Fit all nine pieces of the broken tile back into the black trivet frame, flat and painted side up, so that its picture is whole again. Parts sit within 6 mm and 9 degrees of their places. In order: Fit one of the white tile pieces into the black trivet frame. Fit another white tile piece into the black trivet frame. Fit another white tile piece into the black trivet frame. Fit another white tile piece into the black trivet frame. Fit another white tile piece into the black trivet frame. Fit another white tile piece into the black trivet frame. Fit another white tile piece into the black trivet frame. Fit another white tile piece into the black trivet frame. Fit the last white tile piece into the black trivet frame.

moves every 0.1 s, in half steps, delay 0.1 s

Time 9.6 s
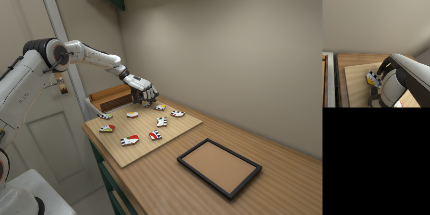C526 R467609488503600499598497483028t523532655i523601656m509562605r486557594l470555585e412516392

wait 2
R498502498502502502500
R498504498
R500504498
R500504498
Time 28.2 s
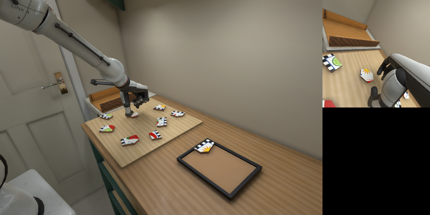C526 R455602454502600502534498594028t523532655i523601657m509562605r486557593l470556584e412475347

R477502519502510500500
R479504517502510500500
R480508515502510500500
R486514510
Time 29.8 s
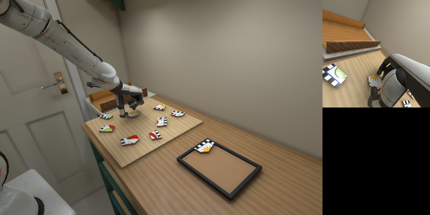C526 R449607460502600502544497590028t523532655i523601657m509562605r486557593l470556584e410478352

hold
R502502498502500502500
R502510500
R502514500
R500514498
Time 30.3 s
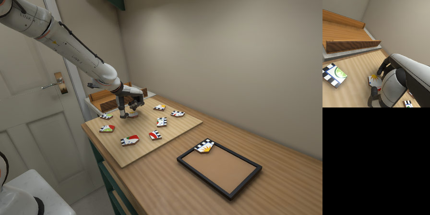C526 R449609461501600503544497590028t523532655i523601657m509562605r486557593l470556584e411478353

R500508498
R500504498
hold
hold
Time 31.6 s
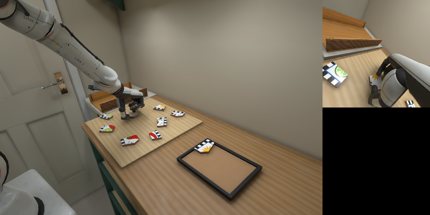C526 R449611461501600503544497590022t524536654i524597656m509561602r486557590l470556582e411479354

Ri500495499m500500495r500500496l501501496
Rm500500496r500501496
Rm500500496r500501496l500501497
R501496496m500500496r499501496l500501497
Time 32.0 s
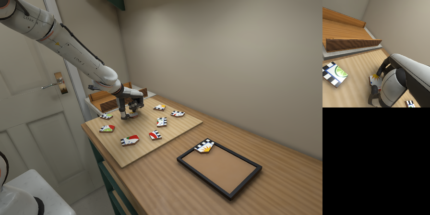C526 R449611461501600503544497590022t524536655i524597657m509561596r486557585l470557577e411479354

R501490496m500500496r499501496l500501497
R510474485500502500500m500501497l500501497
R529456464500506500500m500501497r500502498l500501498
R549454438500508500500
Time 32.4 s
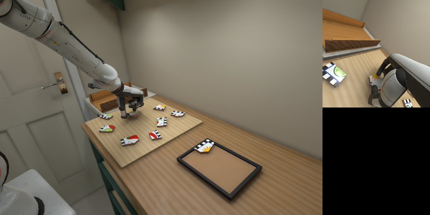C526 R451608459501600503545497589022t524536655i524597657m509562591r486558581l469558573e411478352

R562470420500510500500m500502498r500502499l500501499
R571484413500512500500
R575488410498512500500
R577492408498512500500
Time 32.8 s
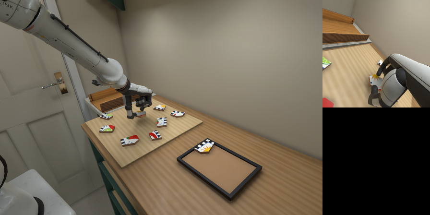C526 R465602442501600504552496585023t524536655i524597657m509564589r486560580l469560572e411473341

R575494408498512500500
R580496402498512500500
R578498404498512500500
R578502406498512500500
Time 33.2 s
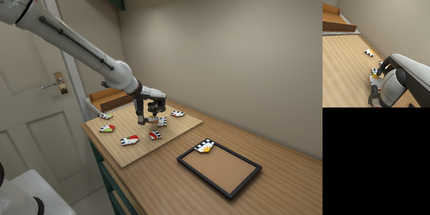C526 R480600423501600503560497580023t524536655i524597657m509564589r486560580l469560572e412471332

R578502402498512498500
R576502406498512498500
R576504404498512500500
R576506404496512499500
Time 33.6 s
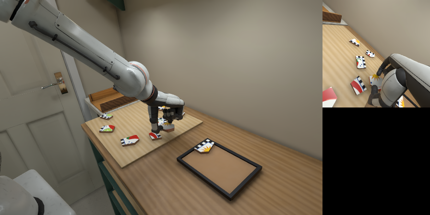C526 R497600404501600504567496574023t524536655i524597657m509564589r486560580l469560572e413470327

R576504406496514497500
R573504409498514498500
R573504411498512500500
R570506415498512500500
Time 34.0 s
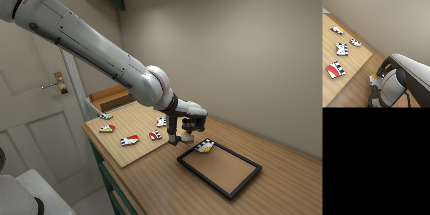C526 R515601382501600503574497567023t524536655i524597657m509564589r486560580l469560572e420471323

R564508420498510498500
R550514434498508498500
R534520456498506498500
R519518476498504500500
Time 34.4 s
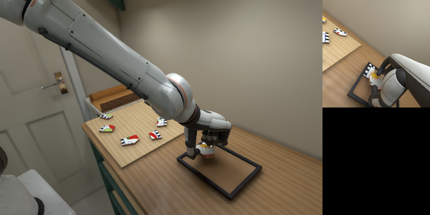C526 R526603368502600503578497563023t524536655i524597657m509564589r486560580l469560572e425473322

R507508491
R500500498498502498500
hold
hold
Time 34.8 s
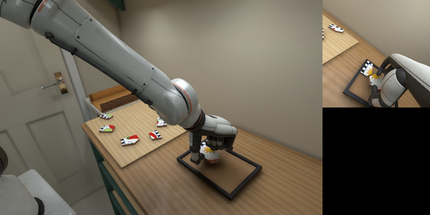C526 R528605366502600502579497561023t524536655i524597657m509564589r486560580l469560572e428474322

hold
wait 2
R498500502
hold
hold
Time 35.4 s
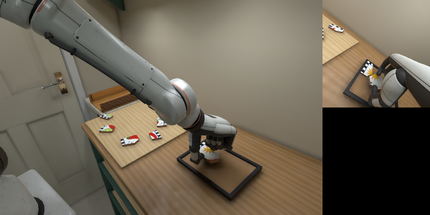C526 R528605367502600502579497561023t524536655i524597657m509564589r486560580l469560572e428474322

R498498500
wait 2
R500502500502500502500
R502508498506500503500
R502510498506500501500
R500508498504500501500
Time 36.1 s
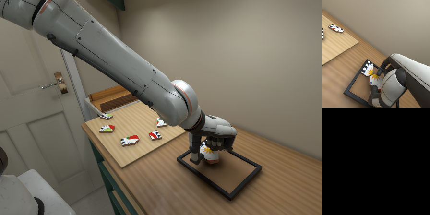C526 R528606367501600504579497561023t524536655i524597657m509564589r486560580l469560572e430475322

R498508500
R498510502
R497508504
R500506502
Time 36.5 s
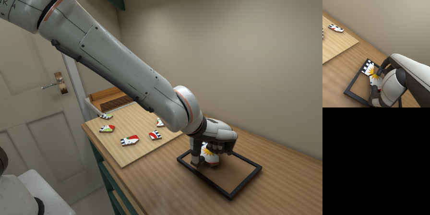C526 R528609367501600505579496561023t524536655i524597657m509564589r486560580l469560572e432476322

R500504500
R498502500
hold
hold
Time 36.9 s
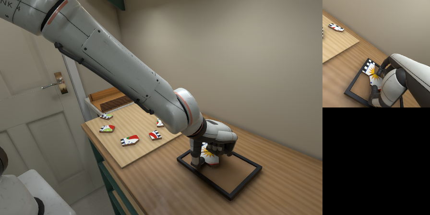C526 R529610367501600505579496561023t524536655i524597657m509564589r486560580l469560572e432476322

R498498500t501504499i501496499
Rt500502500i500499500
R498496500t500499500i500501500
R500494500
R500484500t500497500i500502500
R499472506500502500500t500497500i500503500m500498507r500498505l500499502
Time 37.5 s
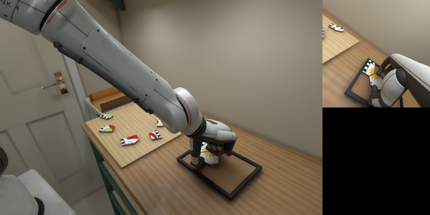C526 R529609368501600506579496561024t524535655i524598657m509564589r486560580l469560572e431475322

R498464532500506500500m500497510l501497507
R496464556500512500500i500501499m500498511r500496506l501498505
R495474566500514500500m500500508r500499508l501498507
R491488561498512500500m500501506l501499506
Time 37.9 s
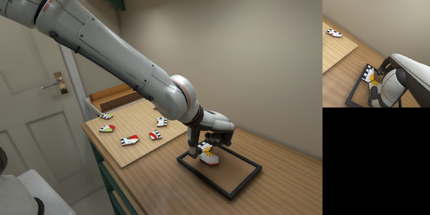C526 R528603374501600506582496557026t524533655i524600657m509561599r486557585l469557578e428474324

R491496553498512500500r500501505l501499505
R492494543500510498500r500500503
R493494537502508498500
R493494533502508500500l500500501
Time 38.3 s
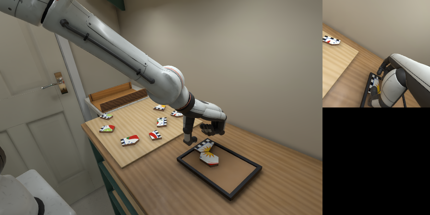C526 R527602385502600504587497550027t524533655i524600656m509562605r486557593l470556584e426474328

R492494531500508500500
R492494529500508500500
R490496529500508500500
R488498531500508500500
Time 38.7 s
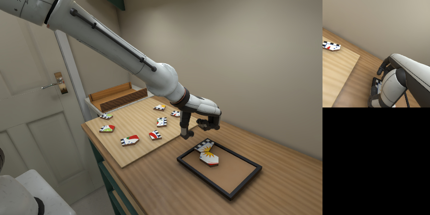C526 R525601393502600504590497544027t524533655i524600656m509562605r486557594l470556585e426474331

R487498535500510500500
R485496538500510500500
R480496546500512500500
R474498555500516498500
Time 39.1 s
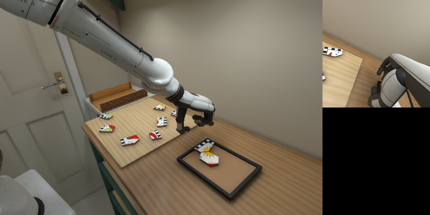C526 R523601400502600504592497539027t524533655i524600656m509562605r486557594l470556585e425475333

R467498562498518498500
R449498576498524500500
R431498589500530500500
R417502589498530500500
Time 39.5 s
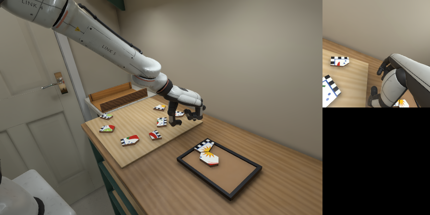C526 R515600414503600503597497525027t524533655i524600656m509562605r486557594l470556585e423476340

R412504581498530500500
R414510565500526502500
R420516549500522502500
R444526528498514502500
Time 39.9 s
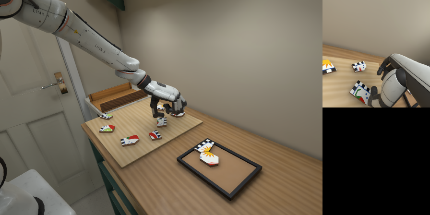C526 R497602431504600501600496503027t524533655i524600656m509562605r486557594l470556585e418479351

R466532515500508502500
R487524504
hold
R501498496500500502500
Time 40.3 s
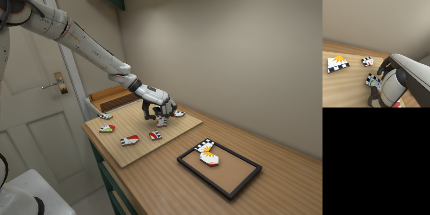C526 R489607436504600500600496495027t524533655i524600656m509562605r486557594l470556585e417482358

hold
R500498498
hold
hold
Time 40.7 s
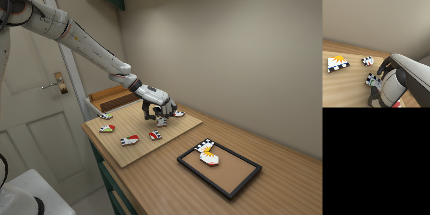C526 R489607436503600500600497495027t524533655i524600656m509562605r486557594l470556585e417482358

hold
hold
hold
R501498496
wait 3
R503504496
R503510496
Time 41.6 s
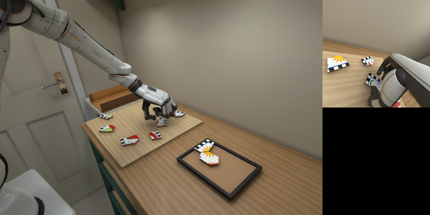C526 R489607435503600500600497495027t524533655i524600656m509562605r486557594l470556585e417482357

R501514496
R500512498502500500500
R500508498
R500504498
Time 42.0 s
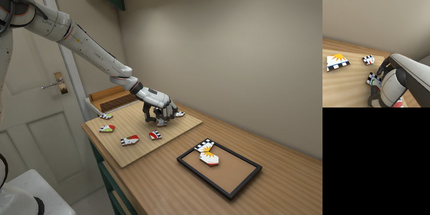C526 R489610435503600500600497495027t524533655i524600656m509562605r486557594l470556585e418483358

hold
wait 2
Rt500507499i500495500
hold
Rt500506500i500495500
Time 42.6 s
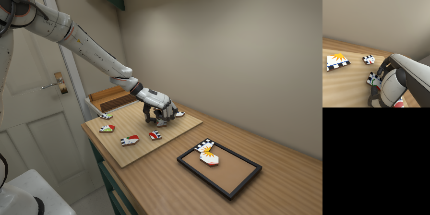C526 R489611435503600500600497495025t524534655i524599656m509562605r486557594l470556585e418483359

Rt500499500i500499500
Rt500501499i500497499m500500499r500500498l500500498
Rt500503498i501495498m500500495r500500496l501500496
Rr500500496l501501496
Rt501505499m500500495r500500496l501501496
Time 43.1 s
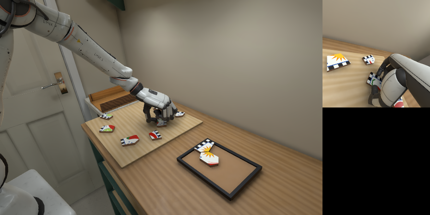C526 R489611435503600500600497495021t524536654i524596656m509562601r486557590l470556581e418483359

Rm500500496r500500496l501501496
Rm500500496r500500496
Rt500505499m500500496r500501496l500501497
R500492498m500500496r499501496l500501497
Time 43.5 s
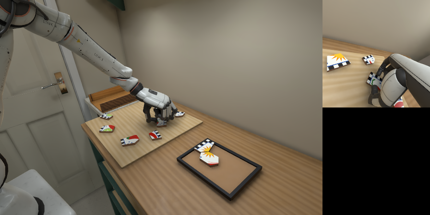C526 R489611435503600500600497495021t524537655i524596656m509562595r487557585l470557577e418483359

R501480496m500500496r499501496l500501497
R513466480500506500500m500501496r499501497l500501497
R535458450500514500500
R557460425500522500500m500502498r500502498l500501498
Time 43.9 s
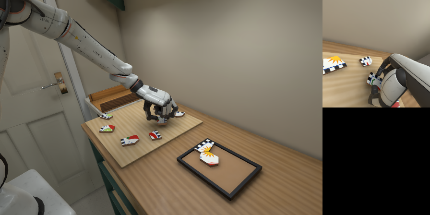C526 R492606432503600500600497492021t524537655i524596656m509563591r486558581l469559573e418482357

R567474412500528500500
R572484403498530500500
R572490403498530500500r499502499
R572492401498530500500
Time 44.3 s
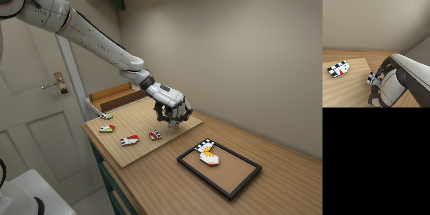C526 R508601411503600499595497469022t524537655i524596656m509564589r486560580l469560572e422479348

R572494405500530498500
R572496403498530498500
R572498403498530498500
R572498403498530498500
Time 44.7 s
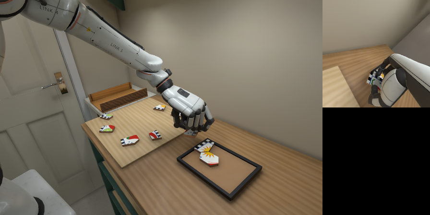C526 R522600393502600499588498452022t524537655i524596656m509564589r485561579l469560572e426479345

R574498403498530498500
R572500403498530500500
R574502403498530500500
R569502409498528498500
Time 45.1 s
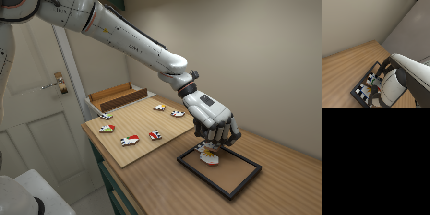C526 R538600372501600499574498433022t524537655i524596656m509564589r485561579l469560572e435482342

R562504416498526498500
R550510434498520498500
R535520454496514497500
R518520474496508497500
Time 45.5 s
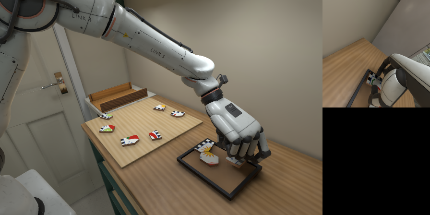C526 R551603355501600498561498421022t524537655i524596656m509564589r485561579l469560572e446487339

R505510491498504498500
hold
R498498500
hold
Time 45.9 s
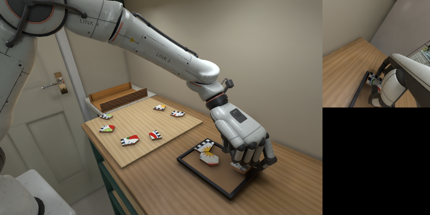C526 R552605354502600498560497420022t524537655i524596656m509564589r485561579l469560572e447488339

hold
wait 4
R496496501
hold
hold
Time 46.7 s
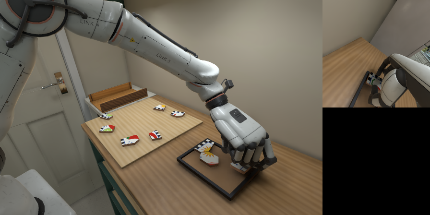C526 R552605354502600497560497420022t524537655i524596656m509564589r485561579l469560572e447488340

hold
R498500498502500498500
R497504495505500497500
R495508493506500497500
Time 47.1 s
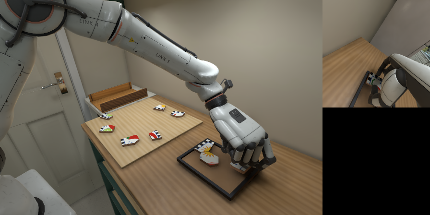C526 R552605354503600498560497420022t524537655i524596656m509564589r485561579l469560572e447488339

R495508493505500497500
R496508497
R498508500
R500508498
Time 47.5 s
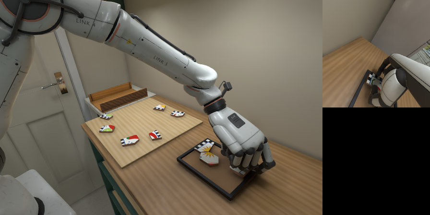C526 R552608354504600501560498420022t524537655i524596656m509564589r485561579l469560572e446488338

R502508498
R500506498
R500504498
hold
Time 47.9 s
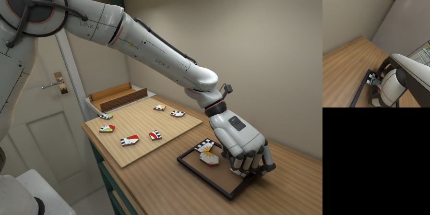C526 R552610353504600501560498420022t524537655i524596656m509564589r485561579l469560572e448489339

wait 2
Rt500503499i500497499
R496494499t500501500i500499500
Rt500499500i500501500
R498492500t500498500i500502500
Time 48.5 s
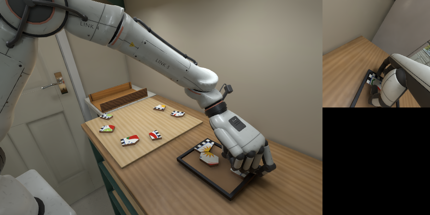C526 R552609353504600501560498420022t524537655i524596657m509564589r485561579l469560572e448489339

R498484500t500497500i500503500m500499502r500499501l500499501
R493470507t499494503i499506503m500499507r500498506l501498505
R476460539500496500500m500499508r500498505l500498504
R459458575500492500500m500500509r500498509l501498507
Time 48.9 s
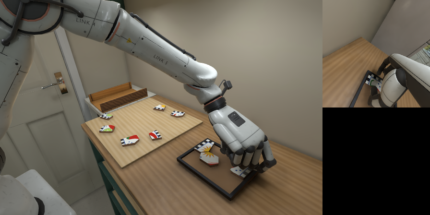C526 R551605355504600501560498420029t523532657i523601658m509563594r486559583l469558575e446487339

R446470599500490500500m500499508
R438484611500490502500m500499507r500499506l501500504
R438494611498490502500l501500502
R440496613500488502500r500500503l500500502
